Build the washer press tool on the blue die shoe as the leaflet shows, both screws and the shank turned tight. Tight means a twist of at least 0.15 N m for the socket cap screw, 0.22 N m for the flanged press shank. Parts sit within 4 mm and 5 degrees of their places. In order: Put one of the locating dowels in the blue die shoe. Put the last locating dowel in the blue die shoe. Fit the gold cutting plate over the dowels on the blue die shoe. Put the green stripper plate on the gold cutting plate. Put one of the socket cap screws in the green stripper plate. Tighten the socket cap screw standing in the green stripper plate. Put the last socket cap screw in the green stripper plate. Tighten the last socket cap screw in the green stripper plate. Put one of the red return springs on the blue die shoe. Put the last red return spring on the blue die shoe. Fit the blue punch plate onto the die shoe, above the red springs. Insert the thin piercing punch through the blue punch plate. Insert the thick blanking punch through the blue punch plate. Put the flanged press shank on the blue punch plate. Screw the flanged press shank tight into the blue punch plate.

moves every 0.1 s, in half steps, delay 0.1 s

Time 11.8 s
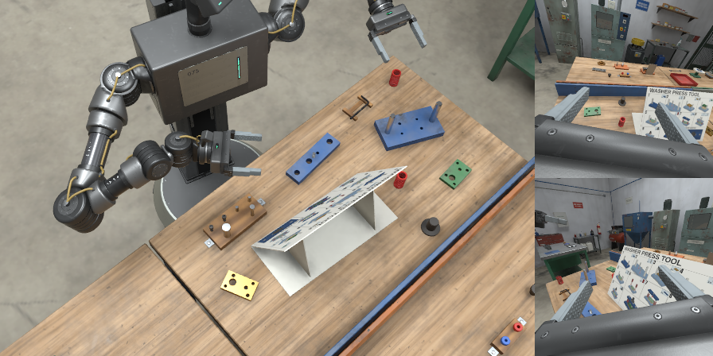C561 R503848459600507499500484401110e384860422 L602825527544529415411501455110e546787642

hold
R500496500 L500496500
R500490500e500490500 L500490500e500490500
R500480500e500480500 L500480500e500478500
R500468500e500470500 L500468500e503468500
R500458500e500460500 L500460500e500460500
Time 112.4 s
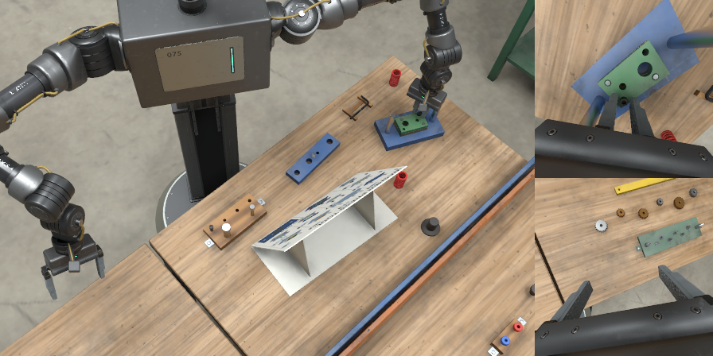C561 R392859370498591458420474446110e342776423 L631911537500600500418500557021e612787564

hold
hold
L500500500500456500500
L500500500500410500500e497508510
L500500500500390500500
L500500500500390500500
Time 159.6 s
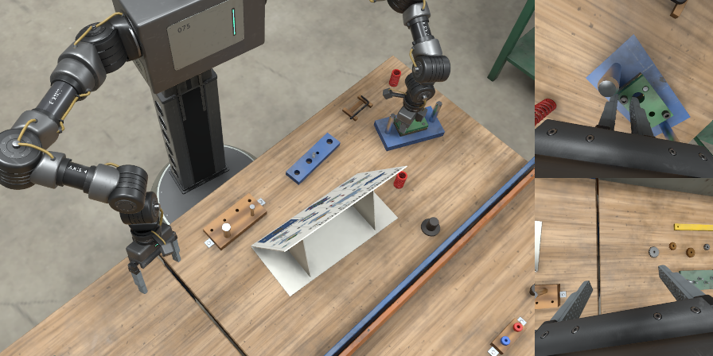C561 R442859378513591460443474422110e377775410 L618910523500600500552500586020e606814576

L500500500500542500500e502492496
L500500500500586500500
L500500500500604500500
L500500500500608500500
L500500500500610500500e503488494
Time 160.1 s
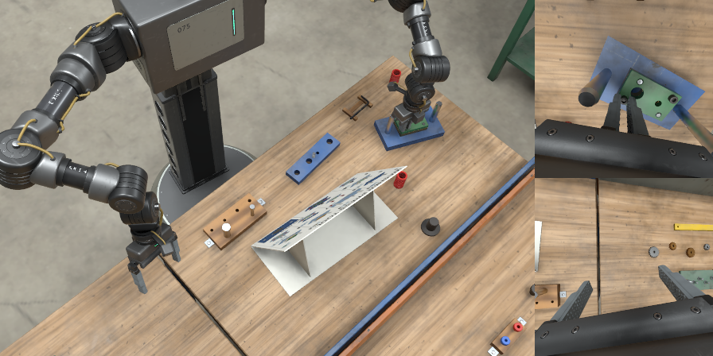C561 R442859378513591460443474422110e377775410 L618910523500600500589500545012e606813575

L500500500500610500500
L500500500500610500500
L501500502500610500500
L501500502500610500500
L501500502500608500500e504486491
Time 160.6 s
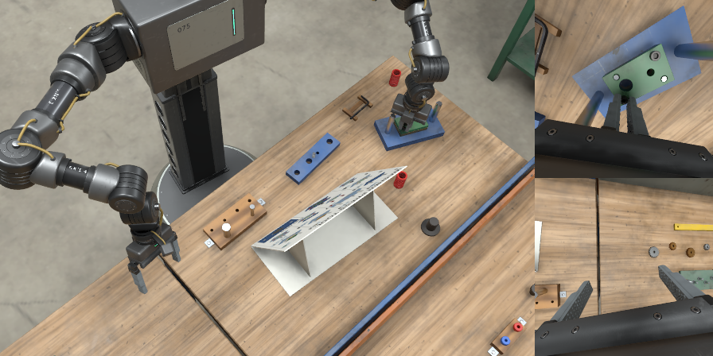C561 R442859377513591460443474422110e377775410 L617910523500600500586500449012e607810574

L501500502502608499500
L503500501502610499500
L502500499500610500500
L502500499500610500500
L502500499500610500500
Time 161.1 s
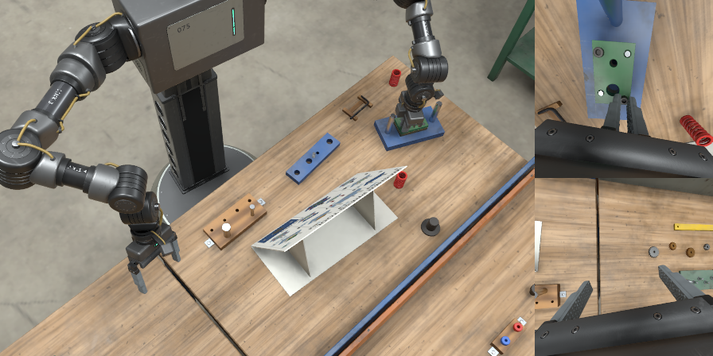C561 R442859378513591460443474422110e377775410 L617910523500600500505500400012e607808573

L502500499500610500500e502488492
L502500499499608498500
L502498499499602498500
L502498499500566500500
hold
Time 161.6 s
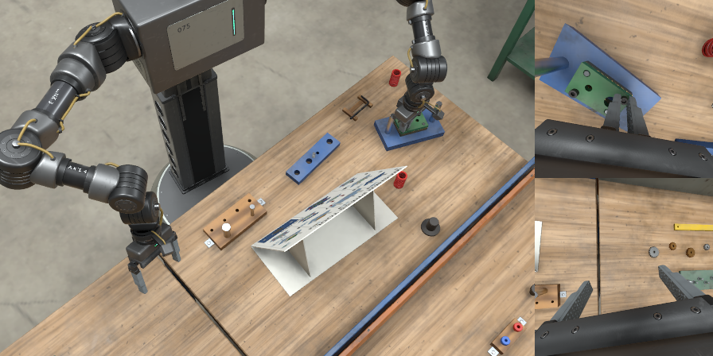C561 R442859378513591460443474422110e377775410 L618910523500600500422500437012e608805572

hold
hold
L501498502500520500500
L500498500500540500500
L501500502500548500500
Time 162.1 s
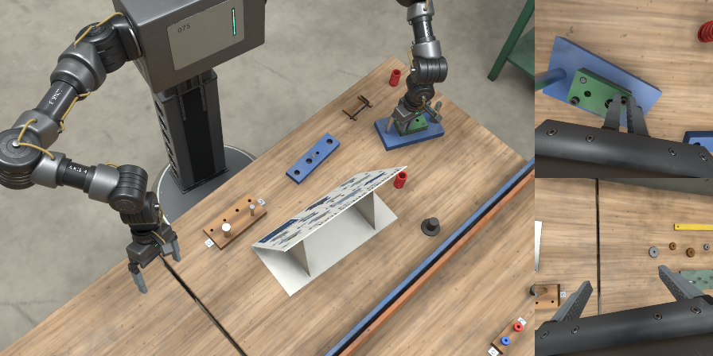C561 R442859378513591460443474422110e377775410 L618910523500600500414500449011e608805571

L499500503500548500500e501490495
L499500503500546500500
L499500503500546500500
L501500502500548500500
L501500502500546500500
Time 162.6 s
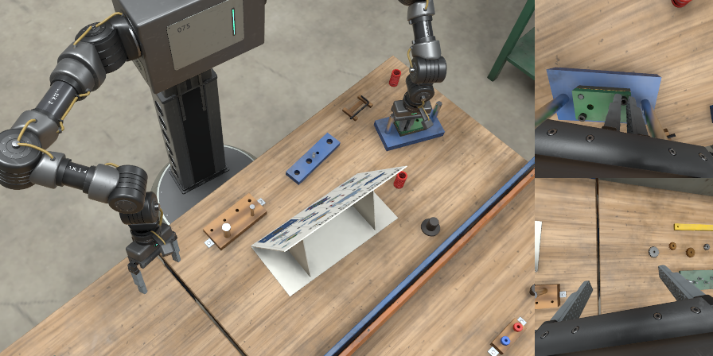C561 R442859377513591460443474422110e377775410 L618910523500600500401500489010e608803570

L501500502500530500500
hold
hold
L501500502500504500513
hold
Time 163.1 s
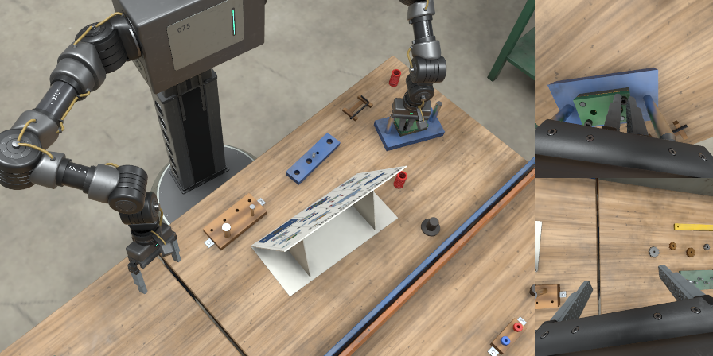C561 R442859377513591460443474422110e377775410 L617910523500600500400500506010e608803570

hold
hold
L499494498
L499474498500498500500
L503450501499496498500
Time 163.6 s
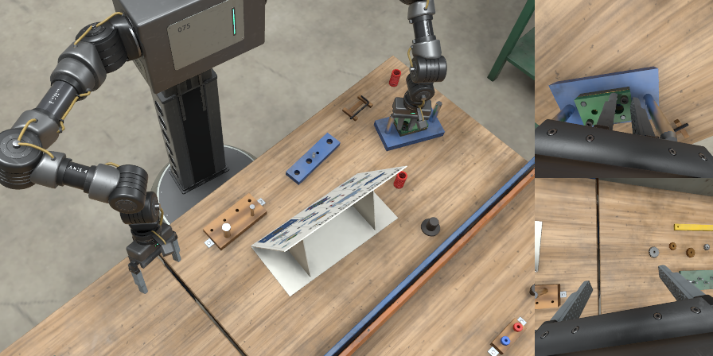C561 R442859378513591460443474422110e377775410 L618909523500600500400500507023e608802570

L512432509494488497500
L522424518490478494532
L530428531486472492500
L537438541485470490500
L538454554487468489500
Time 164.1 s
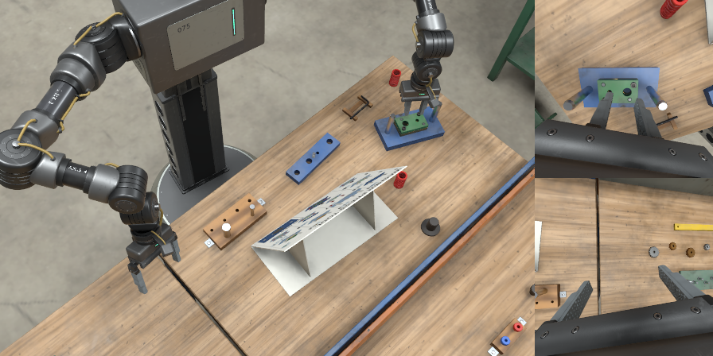C561 R442859377513591460443474422110e377775410 L623892528506600492401505490043e608795583

L536464562488468486500
L527474572490468487500
L517484582491466489500
L504494588491466492500
L493502589490466494500
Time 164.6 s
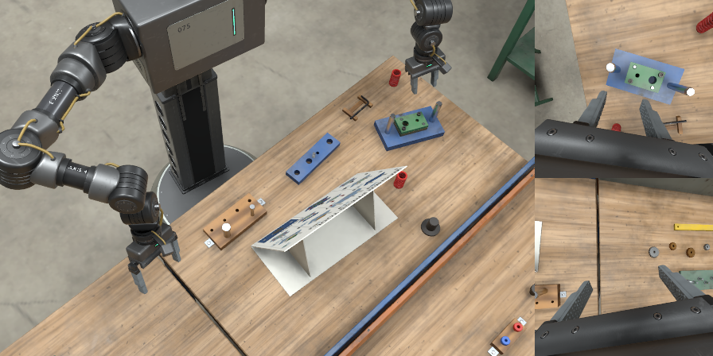C561 R442859377513591460443474422110e377775410 L630884546520597486409513460055e601793607

L482510584489468497500e449506587
L472516580487468498500e441512582
L467520574487468501500
L461524569485470502500
L459530565484472500500
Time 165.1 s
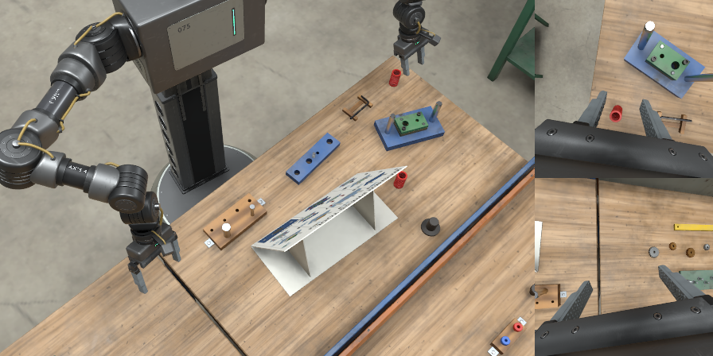C561 R442859378513591460443474422110e377775410 L624888567526595482426508434055e587795630

L458534559484472496500e433510564
L457544554485472495500e435520556
L460552546488476495500
L476550530491484496500
L493542511
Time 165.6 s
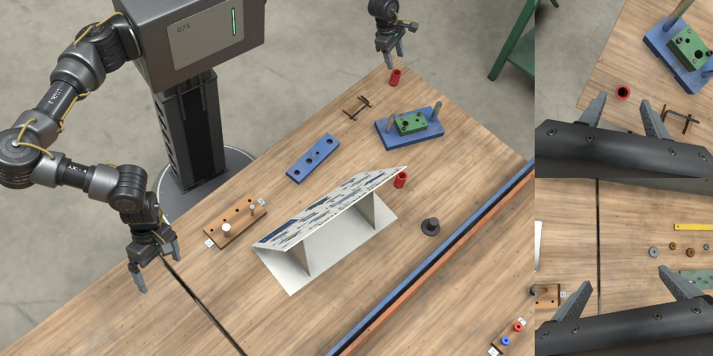C561 R442859378513591460443474422110e377775410 L613899581534591478443501418055e571799645

L501526502499498498500
L502510499
hold
hold
hold
